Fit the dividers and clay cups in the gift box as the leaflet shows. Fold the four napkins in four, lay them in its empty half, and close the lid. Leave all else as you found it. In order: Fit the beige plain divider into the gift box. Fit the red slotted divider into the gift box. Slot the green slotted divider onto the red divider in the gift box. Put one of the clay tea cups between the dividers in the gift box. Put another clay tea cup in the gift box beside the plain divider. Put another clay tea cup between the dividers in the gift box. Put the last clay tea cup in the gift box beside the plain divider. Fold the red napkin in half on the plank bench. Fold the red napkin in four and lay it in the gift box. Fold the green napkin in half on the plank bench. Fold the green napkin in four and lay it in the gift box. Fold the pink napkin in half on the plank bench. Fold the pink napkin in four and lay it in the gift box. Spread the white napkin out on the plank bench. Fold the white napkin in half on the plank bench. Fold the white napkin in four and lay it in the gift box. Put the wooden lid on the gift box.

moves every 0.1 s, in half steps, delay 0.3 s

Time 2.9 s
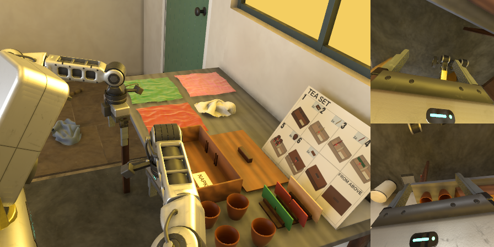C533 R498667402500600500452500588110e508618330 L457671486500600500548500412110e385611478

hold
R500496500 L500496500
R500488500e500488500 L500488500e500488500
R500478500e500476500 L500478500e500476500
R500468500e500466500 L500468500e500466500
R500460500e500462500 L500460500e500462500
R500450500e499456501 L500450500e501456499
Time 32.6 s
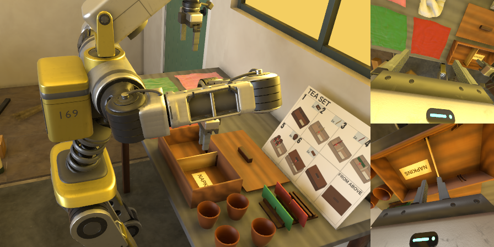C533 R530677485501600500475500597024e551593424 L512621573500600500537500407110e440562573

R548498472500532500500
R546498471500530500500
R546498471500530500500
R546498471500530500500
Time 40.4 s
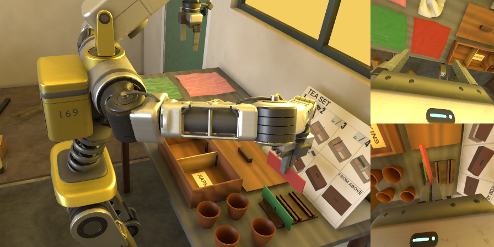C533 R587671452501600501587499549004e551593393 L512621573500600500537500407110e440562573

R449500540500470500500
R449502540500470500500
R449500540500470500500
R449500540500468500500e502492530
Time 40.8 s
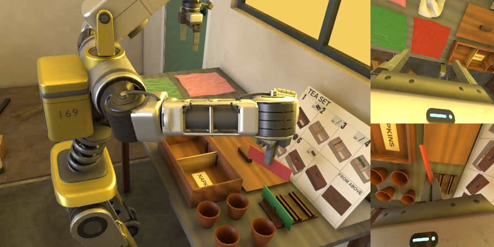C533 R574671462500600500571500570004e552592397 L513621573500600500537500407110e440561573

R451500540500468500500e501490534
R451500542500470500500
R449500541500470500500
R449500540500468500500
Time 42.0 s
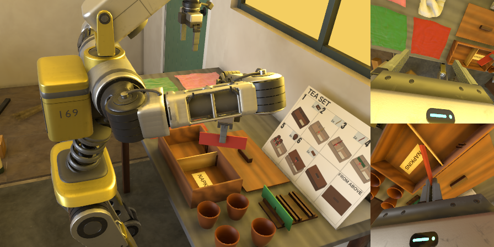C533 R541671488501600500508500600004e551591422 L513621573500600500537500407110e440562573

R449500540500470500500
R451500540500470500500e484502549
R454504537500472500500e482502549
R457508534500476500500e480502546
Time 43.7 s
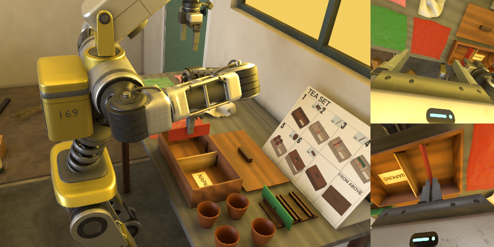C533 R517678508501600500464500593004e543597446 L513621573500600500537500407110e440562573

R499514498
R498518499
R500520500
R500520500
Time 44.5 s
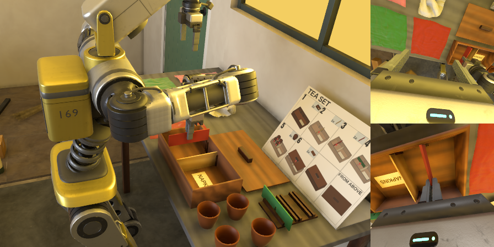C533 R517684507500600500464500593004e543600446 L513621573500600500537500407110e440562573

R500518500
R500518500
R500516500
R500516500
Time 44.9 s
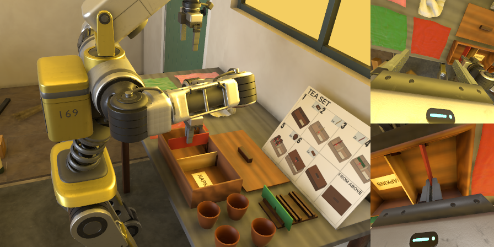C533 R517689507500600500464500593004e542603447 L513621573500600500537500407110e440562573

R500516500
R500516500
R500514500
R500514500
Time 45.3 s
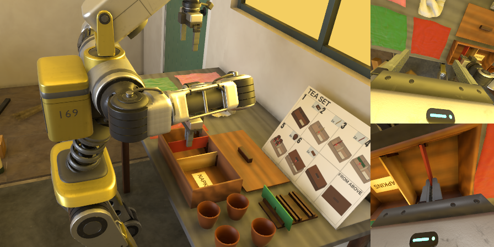C533 R517692507500600500464500593004e542605448 L513621573500600500537500407110e440562573

R500514500
R500512500
R500508500
R500504500
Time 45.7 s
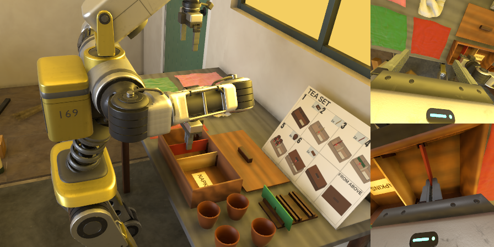C533 R517696507500600500464500593004e541608448 L513621573500600500537500407110e440562573

R500502500
hold
hold
hold
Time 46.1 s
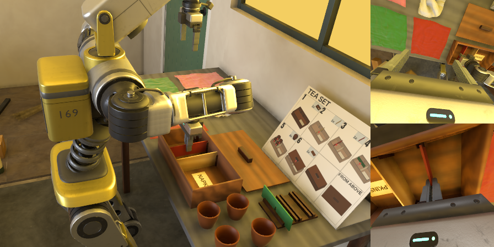C533 R517697507500600500464500593004e541608448 L513621573500600500537500407110e440562573

R500502500
R500504500
R500504500
R500504500499498502500
R500504500
R500504500
hold
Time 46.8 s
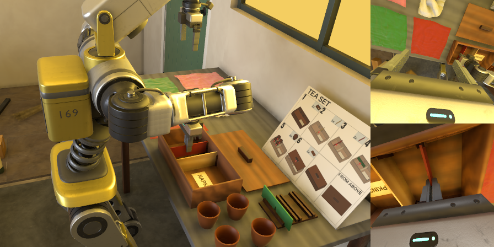C533 R517698507500600500463500593004e541609449 L513621573500600500537500407110e440562573

hold
R500502500500500500520
hold
hold
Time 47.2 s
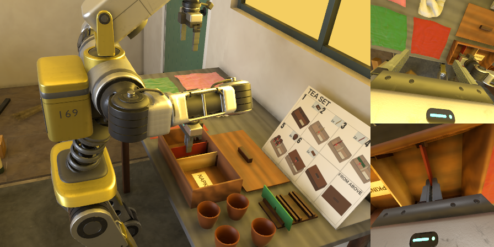C533 R517698507500600500463500593004e541609449 L512621573500600500537500407110e440562573

hold
hold
hold
R500494500
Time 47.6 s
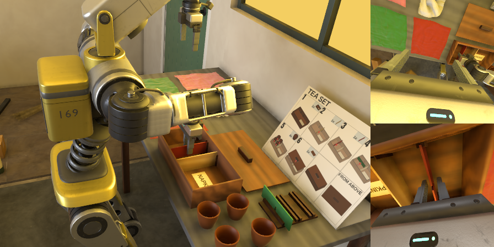C533 R517699507500600500463500593024e541610449 L512621573500600500537500407110e440562573

R500484500
R500472500
R500462500
R498452499
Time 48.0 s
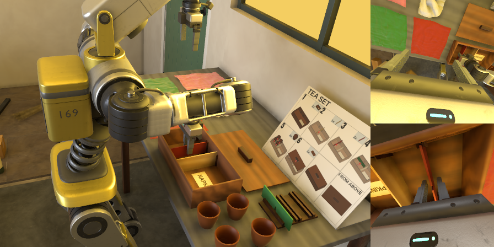C533 R517698507500600500463500593024e541609449 L513621573500600500537500407110e440562573

R500444500
R504446495500502500500
R507452491499506502500
R518464482499512502500
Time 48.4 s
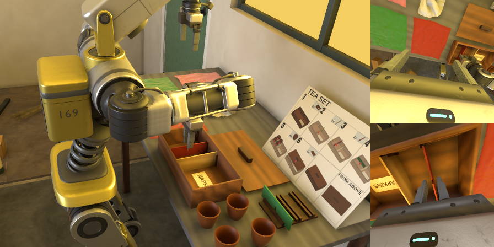C533 R516690507500600500463500593024e542604447 L513621573500600500537500407110e440562573

R527474472500518500500
R536486462500524500500
R542494456500528500500e517480455
R545498452500530500500e519486449
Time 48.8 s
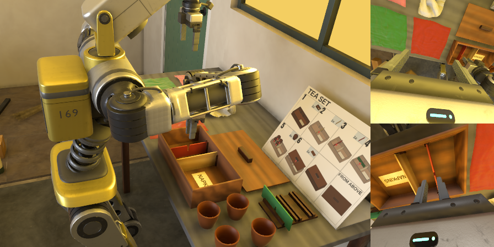C533 R519680505499600500467500595024e544598443 L512621573500600500537500407110e440562573

R545496452498532499500e517490449
R545498452498532499500e515492448
R545498452500530500500e513494448
R545498452500530500500e510494449
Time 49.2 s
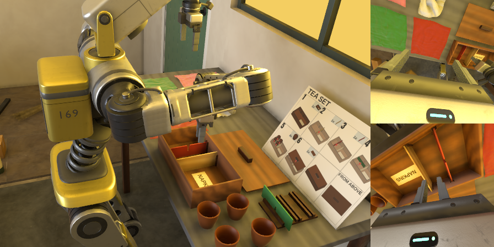C533 R527677496499600501487499599024e549594433 L513620573500600500537500407110e440562573

R545498452500532500500e507490446
R545498452500532500500
R545496452500530500500
R545498452498530499500
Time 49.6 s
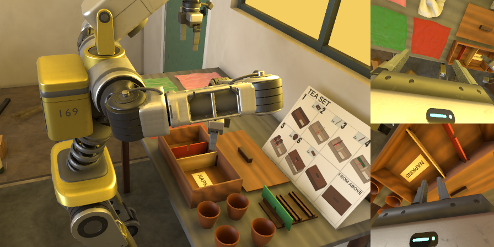C533 R537677486499600500511500599024e551593421 L513620573500600500537500407110e440561573

R545498452498530499500
R545498452500532500500
R545498452500532500500
R545498452500530500500
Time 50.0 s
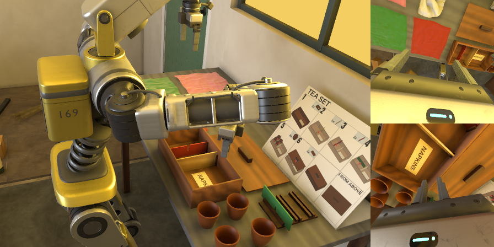C533 R548676474500600500537500593024e552592407 L512621573500600500537500407110e440562573

R545498452500530500500
R547498453498530499500
R547496451498532499500
R545496452500532500500e491496464
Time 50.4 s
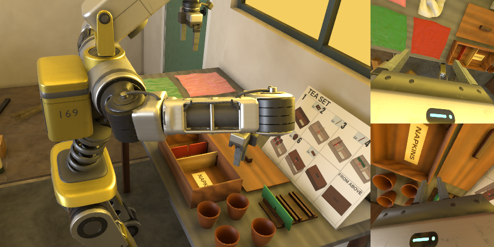C533 R557676465499600501555500583024e552592399 L513621573500600500537500407110e440562573

R545498452500530500500e491498466
R545498452500530500500e492500471
R545498452500530500500
R544498454498530499500
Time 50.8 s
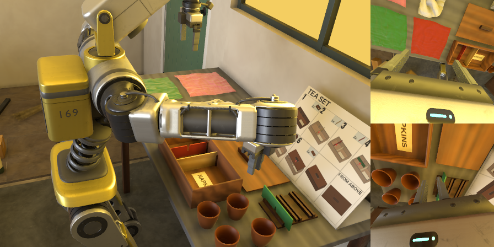C533 R567675454499600500574500568024e550592390 L513620573500600500537500407110e440561573

R542502456498528499500
R538510461500524500500
R532520468500518500500
R525530478500510500500
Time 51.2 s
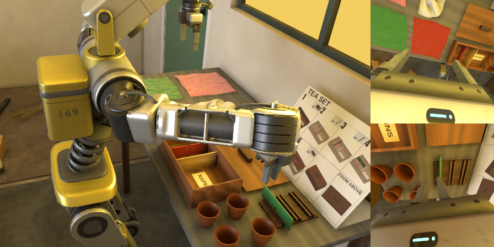C533 R577675444499600500587501549024e548592384 L512621573500600500537500407110e440561573

R519536485501506498500
R513538489
R510534493
R507524496
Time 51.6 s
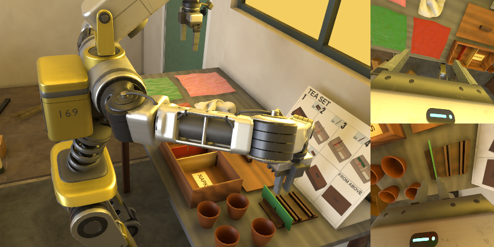C533 R584679437499600500593501536024e548595381 L512621573500600500537500407110e440561573

R504516499
hold
R500502500
hold
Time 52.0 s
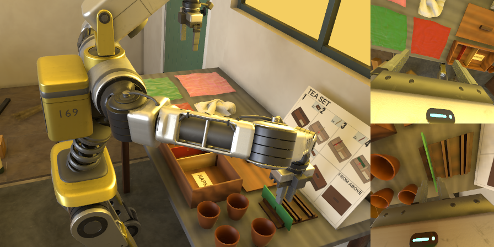C533 R587686435500600501594500535024e548599382 L513621573500600500537500407110e440561573

hold
R500504500
R500508500
R500514500
R500522500
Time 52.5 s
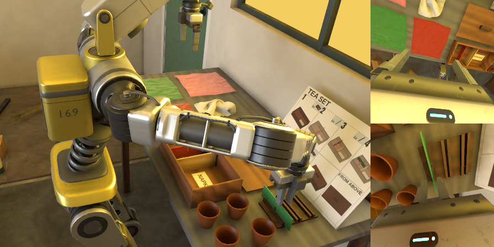C533 R587687435500600501594500535024e549599383 L512621573500600500537500407110e440561573

R500528500498498499500
R502530501
R502528501
R500524500e505506510
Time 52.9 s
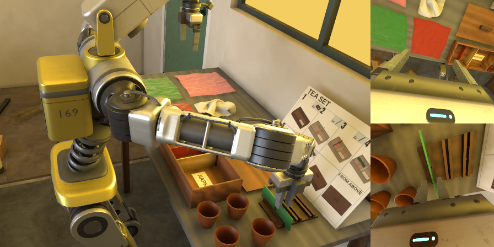C533 R587691435500600500594500535024e549601383 L512621573500600500537500407110e440561573

R500516500
R500510500
R500506500
hold
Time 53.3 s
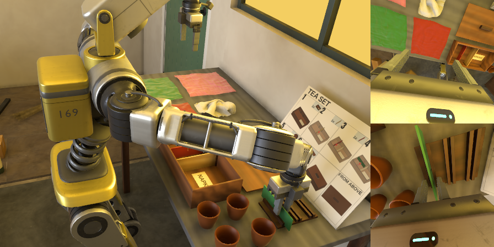C533 R587697435500600500593500536024e550604386 L513621573500600500537500407110e440561573

hold
R500500500500500500492
hold
hold
R500500500500500500493
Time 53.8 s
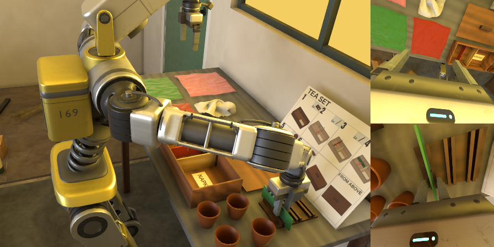C533 R587698435500600500593500536024e550604386 L513621573500600500537500407110e440561573

hold
R500500500500500500497
hold
R500500500500500500497
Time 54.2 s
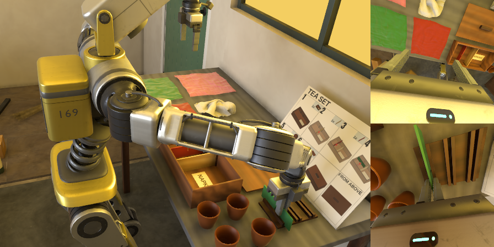C533 R587698435500600500593500536008e550604386 L513621573500600500537500407110e440561573

hold
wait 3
R500496500
R500490500
R500482500
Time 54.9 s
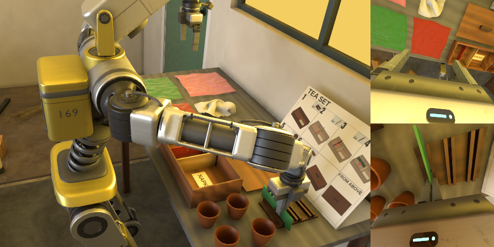C533 R587698435500600500593500536003e550604386 L513621573500600500537500407110e440561573

R500476500
R500470500
R500466500
R498460501
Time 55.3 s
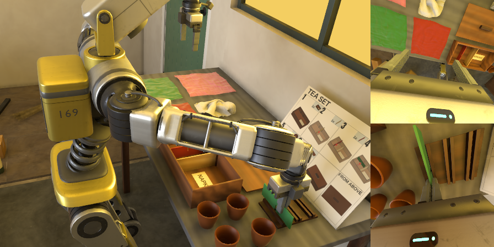C533 R587695435500600500593500536003e550603386 L513621573500600500537500407110e440561573

R495454503
R495446503
R492442506499500502500
R484444514
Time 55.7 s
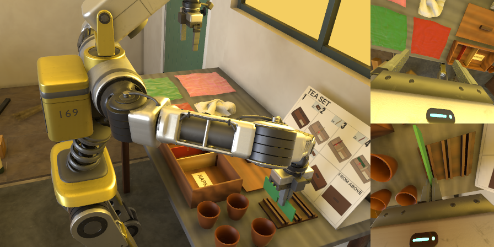C533 R586685435500600500593500536003e549598383 L513621573500600500537500407110e440561573

R476450520
R466462532e498476506
R456476544e503474520
R447490555e507484527
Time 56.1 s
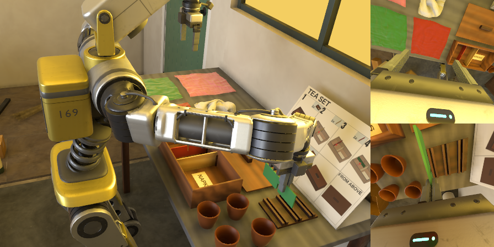C533 R583673438500600500593500536003e547593381 L513621573500600500537500407110e440561573

R439498562e509490534
R437500561
R439500562
R440500564
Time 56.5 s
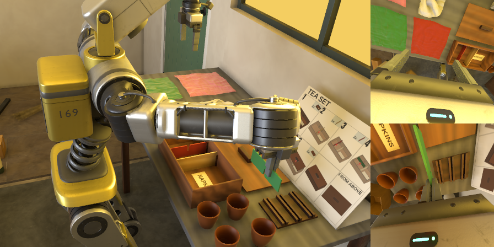C533 R574670447500600499593500536003e548589384 L512621573500600500537500407110e440561573

R438500563
R438500563
R438500563
R438500563e502492565
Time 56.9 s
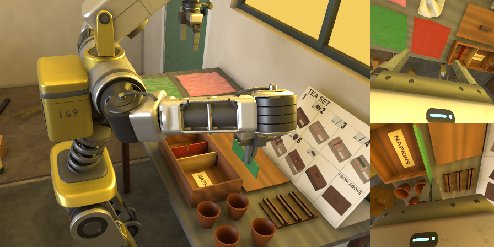C533 R560670461500600499593500536003e550588394 L513621573500600500537500407110e440562573

R438500563e499492570
R438500563
R439500562
R439500562
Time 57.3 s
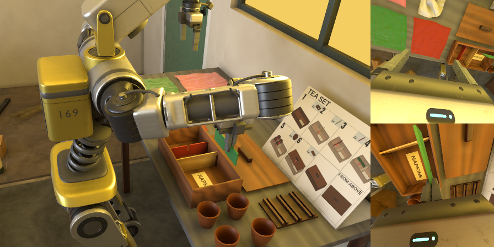C533 R546670475500600499593501536003e551587407 L513620573500600500537500407110e440562573

R439500562
R442504556
R450508552502498501500
R459514540
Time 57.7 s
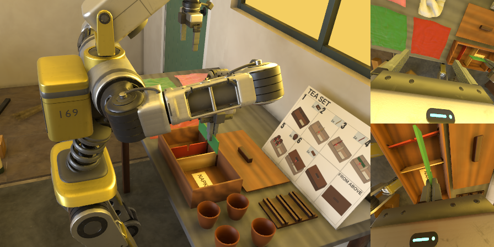C533 R532670489500600499593501536003e550586423 L513621573500600500537500407110e440561573

R468520530
R480524519
R488524511
R492518506
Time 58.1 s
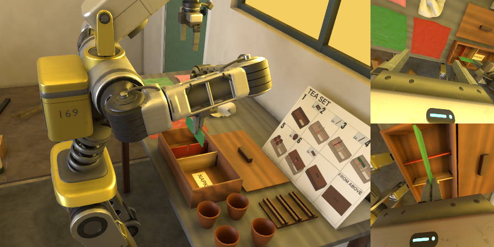C533 R522673499499600500593501537003e546589436 L512621573500600500537500407110e440561573

R495512503
R498506501
hold
hold
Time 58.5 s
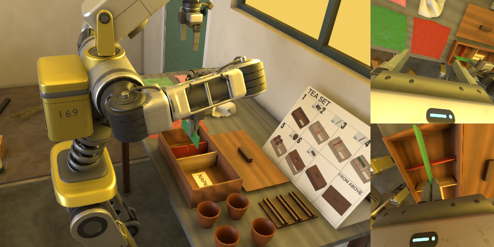C533 R519677501499600500593501537003e545592441 L513621573500600500537500407110e440561573

R500500500
R502502501
R502506501499500498500
R499510502
R498512501e495500509
R500514500
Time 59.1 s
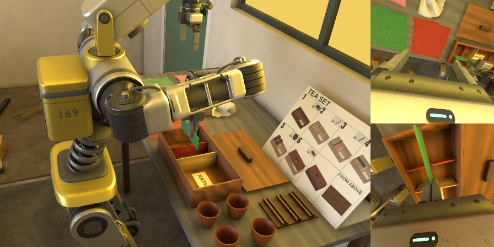C533 R519678502499600500593500537003e545592441 L513621573500600500537500407110e440561573

R500514500
R500516500
R500516500
R500516500
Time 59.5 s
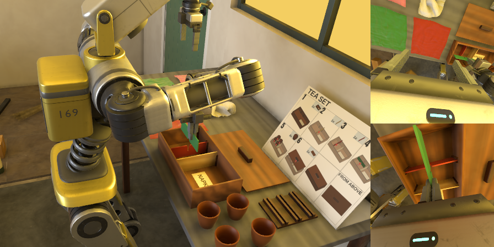C533 R519681502500600499593500537003e544593443 L512621573500600500537500407110e440562573

R500514500
R500514500
R500512500
R500512500
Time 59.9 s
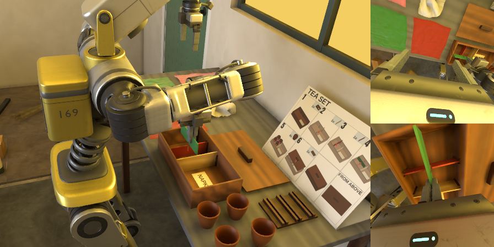C533 R519684502500600499593500537003e544595443 L513621573500600500537500407110e440562573

R500510500
R500510500
R500510500
R500510500
